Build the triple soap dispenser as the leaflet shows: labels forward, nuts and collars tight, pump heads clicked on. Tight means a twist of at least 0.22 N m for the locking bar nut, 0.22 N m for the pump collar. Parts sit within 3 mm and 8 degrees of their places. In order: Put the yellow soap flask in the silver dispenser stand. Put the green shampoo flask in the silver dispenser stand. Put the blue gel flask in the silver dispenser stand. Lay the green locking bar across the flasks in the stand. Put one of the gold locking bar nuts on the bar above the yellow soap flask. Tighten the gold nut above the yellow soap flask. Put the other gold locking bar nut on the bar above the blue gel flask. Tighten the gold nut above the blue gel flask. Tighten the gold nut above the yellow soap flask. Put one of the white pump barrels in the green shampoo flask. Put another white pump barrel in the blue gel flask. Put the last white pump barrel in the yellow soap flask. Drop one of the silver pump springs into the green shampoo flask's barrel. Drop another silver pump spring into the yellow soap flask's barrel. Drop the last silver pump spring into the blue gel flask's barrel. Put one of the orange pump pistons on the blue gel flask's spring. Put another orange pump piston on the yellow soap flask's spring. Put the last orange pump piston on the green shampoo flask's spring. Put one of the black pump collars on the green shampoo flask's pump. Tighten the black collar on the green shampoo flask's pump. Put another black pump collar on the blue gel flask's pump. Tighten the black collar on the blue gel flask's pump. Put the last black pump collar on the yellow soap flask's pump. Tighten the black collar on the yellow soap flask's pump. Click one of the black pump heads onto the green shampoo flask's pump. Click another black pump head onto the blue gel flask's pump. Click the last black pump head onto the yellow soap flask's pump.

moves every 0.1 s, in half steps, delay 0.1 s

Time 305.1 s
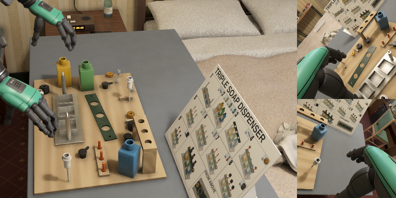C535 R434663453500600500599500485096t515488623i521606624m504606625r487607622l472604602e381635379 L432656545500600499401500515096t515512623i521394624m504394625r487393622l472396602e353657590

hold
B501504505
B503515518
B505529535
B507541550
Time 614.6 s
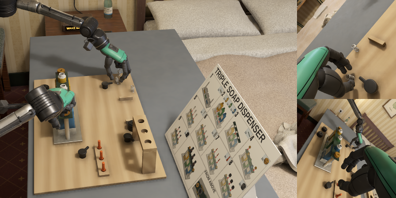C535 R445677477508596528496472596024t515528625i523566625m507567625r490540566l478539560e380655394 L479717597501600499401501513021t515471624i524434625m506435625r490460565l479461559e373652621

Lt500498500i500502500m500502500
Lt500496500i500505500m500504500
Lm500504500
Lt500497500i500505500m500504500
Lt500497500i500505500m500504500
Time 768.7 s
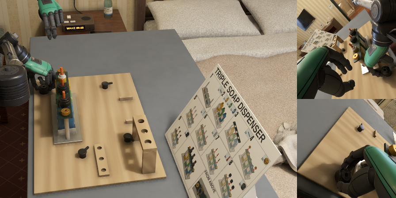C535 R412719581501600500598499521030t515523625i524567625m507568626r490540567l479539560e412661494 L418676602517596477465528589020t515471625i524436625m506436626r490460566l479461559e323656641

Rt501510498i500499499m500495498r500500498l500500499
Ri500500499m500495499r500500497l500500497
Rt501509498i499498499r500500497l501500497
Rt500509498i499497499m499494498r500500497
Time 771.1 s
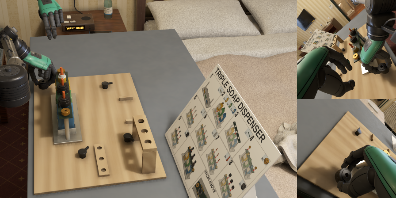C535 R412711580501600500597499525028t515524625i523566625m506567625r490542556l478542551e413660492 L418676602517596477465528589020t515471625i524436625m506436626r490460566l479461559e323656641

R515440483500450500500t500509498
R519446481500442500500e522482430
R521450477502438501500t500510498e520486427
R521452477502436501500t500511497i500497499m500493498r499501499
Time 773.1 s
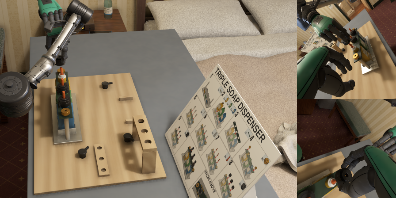C535 R433676560499600501426499567027t515525624i524566625m506568625r490543556l478542551e418657478 L418676602518596477465528589020t515471625i524436625m506436626r490460566l479461559e323656641

hold
hold
Rt502512498
hold
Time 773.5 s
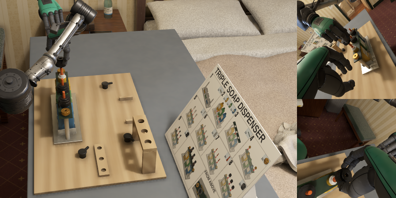C535 R434677559499600500421499561027t515525624i524566625m506568625r490543556l478542551e417657480 L418676602517596477465528589020t515471625i524436625m506436626r490460566l479461559e323656641

R500502500501500498500
R501510498505500496500
R499520497507500495500
R497528496507500495500t500508498i499498500m500494498
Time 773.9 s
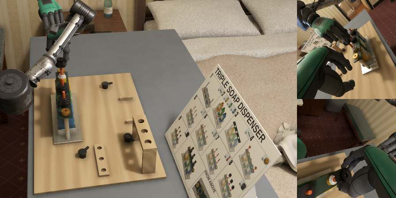C535 R434678559501600501421500561027t516525625i524566625m506567625r490543556l478542551e418658479 L418676602518596477465528589020t515471625i524436625m506436626r490460566l479461559e323656641

R499528497505500496500
R498518499t499508498
hold
hold
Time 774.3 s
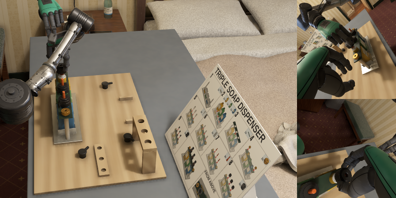C535 R434683559504600505421500561028t516524624i523566625m506567625r490543556l478542551e419662475 L418676602517596477465528589020t515471625i524436625m506436626r490460566l479461559e323656641

R500500500
hold
R500504500
R500508500
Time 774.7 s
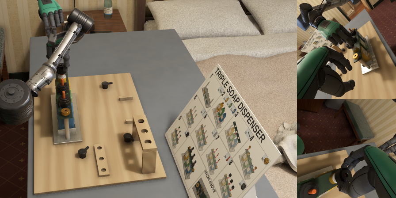C535 R434684559504600505421500561028t515524624i523566625m506567625r490543556l478542551e419662475 L418676602517596477465528589020t515471625i524436625m506436626r490460566l479461559e323656641

R500510500
R498510499
R498508499
R500508500
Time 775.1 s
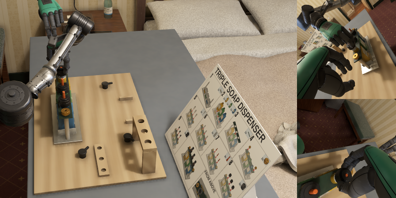C535 R434686559504600505421500561028t515524624i523566625m506567625r490543556l478542551e419663475 L418676602517596477465528589020t515471625i524436625m506436626r490460566l479461559e323656641

R500510500
R500510500
R498510499
R498508499
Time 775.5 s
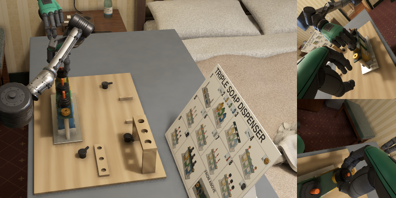C535 R434688559504600505421500561028t515524624i523566625m506567625r490543556l478542551e419664475 L418676602517596477465528589020t515471625i524436625m506436626r490460566l479461559e323656641

R500506500
hold
hold
hold
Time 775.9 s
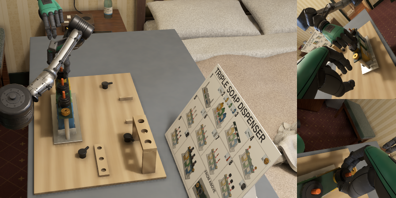C535 R434689559504600505421500561028t515524624i523566625m506567625r490543556l478542551e419665475 L418676602517596477465528589020t515471625i524436625m506436626r490460566l479461559e323656641

R500498500501524498500t501511498i500497500m500493498
R499500502501550498500t501512497i500496499e508506450
R498500499500576500500m500492497
R498502499500594500500t501514497i499496499m500491497
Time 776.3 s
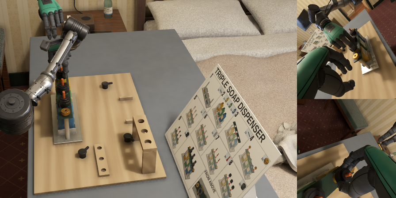C535 R433689560506600503438501578027t515524624i524565625m506568625r490543556l478542551e419666470 L418676602518596477465528589020t515471625i524436625m506436626r490460566l479461559e323656641

R499502502502602501500t501515496i499495498m500490496
R501502503502604501500t502516496i499494499e501474449
R501502503500606500500
R501502503500606500500i499495499
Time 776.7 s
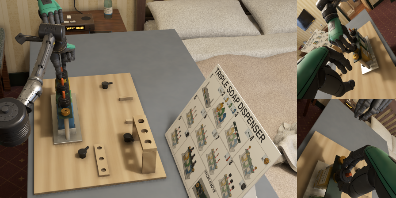C535 R433689560506600499507500600027t515525624i524565625m507567625r490543556l478542551e420664457 L418676602517596477465528589020t515471625i524436625m506436626r490460566l479461559e323656641

R503502504500606500500
R504502502500604500500
R504502502498604499500
R504502502498606499500e491468579
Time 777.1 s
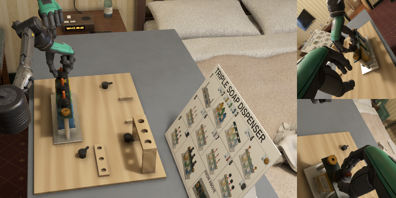C535 R434689560504600496574500567027t515525624i524565625m507567625r490543556l478542551e420657460 L418676602518596477465528589020t515471625i524436625m506436626r490460566l479461559e323656641

R504502502498606499500e485466587
R502502501497606501500e475446588
R503502499497606501500e463430589
R505500498497606501500e458446586
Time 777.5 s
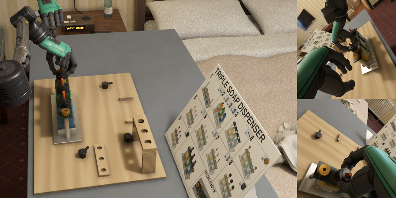C535 R434689560499600494600500497027t515525624i524565625m507567625r490543556l478542551e417649477 L418676602517596477465528589020t515471625i524436625m506436626r490460566l479461559e323656641

R504500497498606499500e455470587
R502502496498602499500e453482582
R502500496498584499500e455482569
R502500496500564500500e458480550 Le498498499
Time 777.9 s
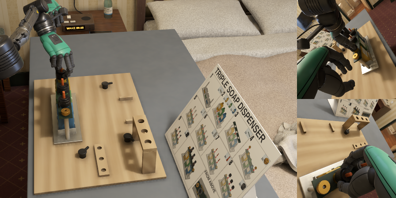C535 R435689560496600495571500430027t515525624i524565625m507567625r490543556l478542551e408640495 L418676602517596477465528589020t515471625i524436625m506436626r490460566l479461559e323657641

R501500498500536500500
hold
Rt502514497i499496499m499491497
Rt502511498i499498500m499492498
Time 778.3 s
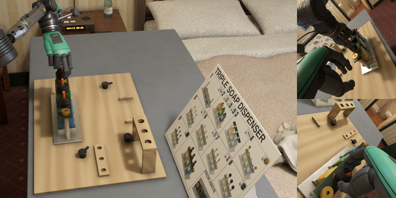C535 R435689560495600496554500416027t515525624i524565625m507567625r490543556l478542551e402638502 L418676602518596477465528589020t515471625i524436625m506436626r490460566l479461559e323656641

Rt502509498m499494498
Rt501503499i500499499m500498499
Rt499500500i500500499m501500500
Rt500499500i500501500m501501500
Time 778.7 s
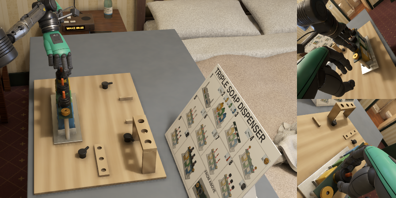C535 R435689560495600496554499416028t515523624i523566625m506568625r490543556l478542551e402638501 L418676602518596477465528589020t515471625i524436625m506436626r490460566l479461559e323656641

Rt500499500i500502500m500502500
Rt500498500i500503501m500503500
Rt500496500i500506500m500505500r500499501l500499501
Rt500497500m500504500r500499502
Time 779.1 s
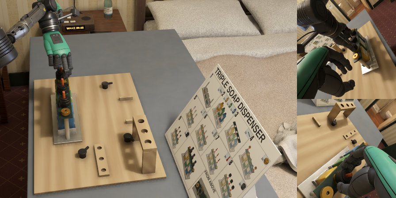C535 R435689560495600496554500416033t515521624i523568625m507570625r490543556l478542551e403638501 L418676602518596477465528589020t515471625i524436625m506436626r490460566l479461559e323656641

Rt500499500i500504500r500498506l501498505
Rr500499504l501499503
R500498500500496500500r500499507l501498504
R498496499502478501500m499500500l501499504
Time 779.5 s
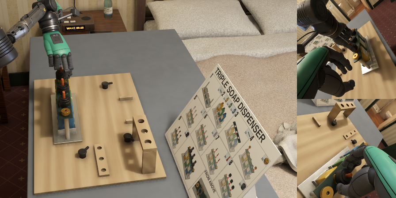C535 R435689560495600496554499416039t515519624i523573625m507574625r490541561l478540555e403638501 L418676602518596477465528589020t515471625i524436625m506436626r490460566l479461559e323656641

R497494501503454499500r500499503e525492461
R496494500504428497500r500500502l500501503e537496441
R495496502504410497500
R496496500504402497500l500500501
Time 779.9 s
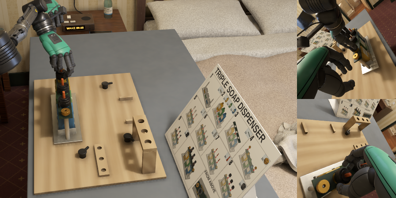C535 R434689560497600496583500444039t515519624i523573625m506574625r490540566l479539559e407636494 L418676602517596477465528589020t515471625i524436625m506436626r490460566l479461559e323656641

R496496500505400498500
R496498498504400500500e528498402
R497500496504400500500
R499500497504398500500
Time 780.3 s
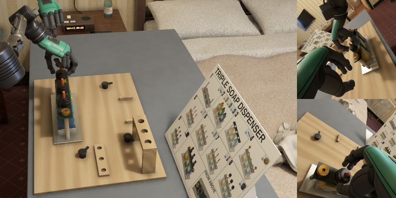C535 R434688560501600498599500514039t515519624i523573625m506574625r490540566l478539560e414635475 L418676602518596477465528589020t515471625i524436625m506436626r490460566l479461559e323656641

R499502497504398502500e518536413
R501500498503400504500
R501500498503400504500e510546445
R502500496502400501500
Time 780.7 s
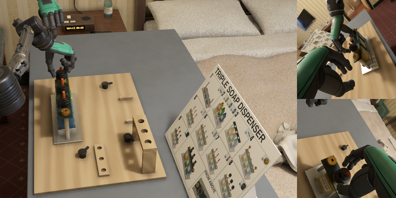C535 R433688560500600499563500578039t515519624i523573625m506574625r490540566l478539560e418641457 L418676602517596477465528589020t515471625i524436625m506436626r490460566l479461559e323656641

R502500496502400501500
R503500499501400503500
R502500501501400503500
R502502501501400503500e505536556
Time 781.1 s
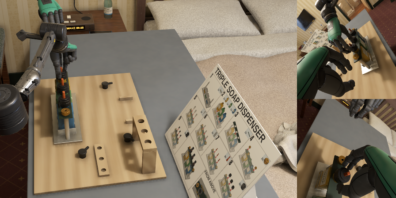C535 R434688559501600500495500600039t515519624i523573625m506574625r490540566l478539560e420652454 L418676602518596477465528589020t515471625i524436625m506436626r490460566l479461559e323656641

R501502498500398500500
R501500498500398500500e493502593
R500502500500400500500
R499502502500416500500
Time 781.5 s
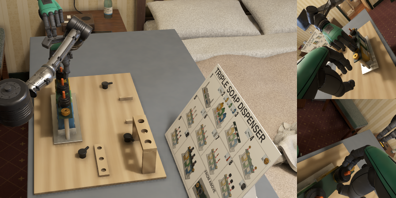C535 R434689559500600500429500570039t515519624i523573625m506574625r490540566l478539560e420658469 L418676602518596477465528589020t515471625i524436625m506436626r490460566l479461559e323656641

R499508502499438502500t500503500i500497500m500497500e478486578
R500504500497466501500t500506500i500495500m500495500e485482546
R501500498498488499500m500495500
Rt500505500i500495500m500495500
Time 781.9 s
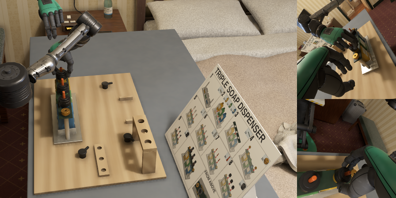C535 R434690560499600500408499539032t515523624i523570625m506570625r490540566l478539560e416655484 L418676603517596477465528589020t515471625i524436625m506436626r490460566l479461559e323656641

Rt500499500i500495500m500499500
Rt501505499i500498500m500497499r500500499l501500499
Rt501512497i500496498m500495497r500500497l501500497
Rt502515496i499495498m500494497
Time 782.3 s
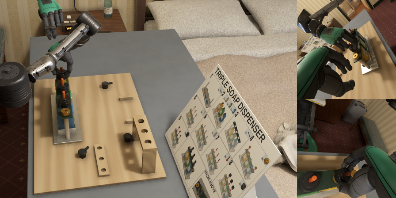C535 R434689559500600500408499539029t515524624i524568626m506569626r490540566l479539559e416655485 L418676602518596477465528589020t515471625i524436625m506436626r490460566l479461559e323657641

R500500500500504500500t501514497m500494498r500500497l501500497
R498498499500522500500i499494499m500492498r500500497l501500497
R498498499500546500500t501513497i499493499
R501500498500572500500t502514497r500500497l500500498
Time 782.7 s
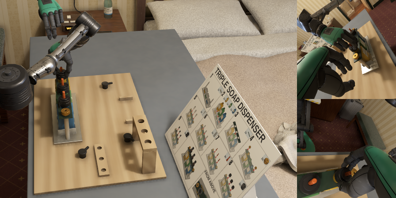C535 R434690560500600500413500549028t515526624i524568625m506569625r490540562l479539555e416655482 L418676603518596477465528589020t515471625i524436625m506436626r490460566l479461559e323657641

R501500498500592500500t502515496i499493498m500491497l500500498e517498396
R498500499500600500500r500501497l500501498
R498500499500602500500r500501497l500501498
R498500499502602501500e494456425
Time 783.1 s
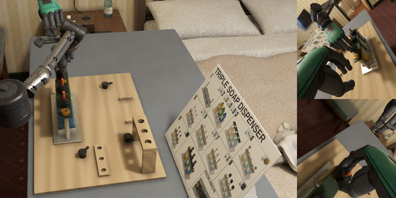C535 R434690560500600499460501592027t515526624i524567625m506568625r490540559l479540553e420655464 L418676602518596477465528589020t515471625i524436625m506436626r490460566l479461559e323656641

R498500499503602499500
R497500501501600498500r500501499l500501499
R499500502500598500500
R499500502500600500500
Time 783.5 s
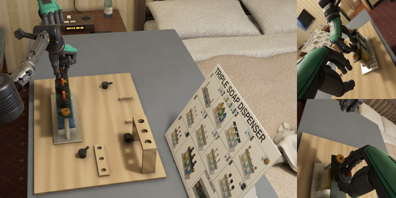C535 R433690560500600500532500595027t515526624i524567625m506568625r490541557l478541551e418644452 L418676602517596477465528589020t515471625i524436625m506436626r490460566l479461559e323656641

R499500502500602500500r499501499l500501500e480436544
R501500503499602497500
R501500503498602499500
R502500501498602499500e478470587
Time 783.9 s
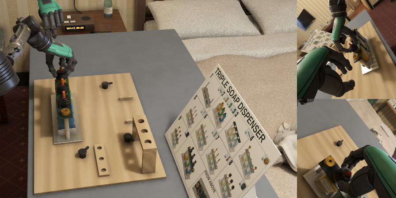C535 R433690560500600501587500549027t515526624i524567625m506568625r490542556l478542551e414631460 L418676602517596477465528589020t515471625i524436625m506436626r490460566l479461559e323656641

R502500501498602499500
R502498501498604499500
R501498503498604499500e485532598
R501498503498602499500e498570591
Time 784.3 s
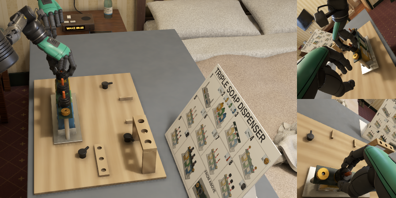C535 R434690560500600502597501477027t515526624i524567625m506568625r489542556l478542551e410628478 L418676602517596477465528589020t515471625i524436625m506436626r490460566l479461559e323656641

R502498501497600501500
R501500498497586501500
R498500499498566499500e470504554
R498498499498538499500
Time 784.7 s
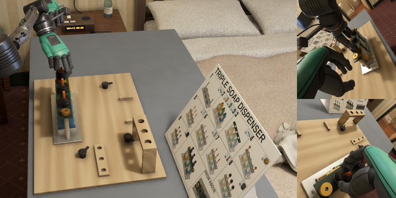C535 R434690560500600501563501422027t514526624i524567625m506568625r489542556l478542551e407639495 L418676602517596477465528589020t515471625i524436625m506436626r490460566l479461559e323656641

hold
hold
hold
hold
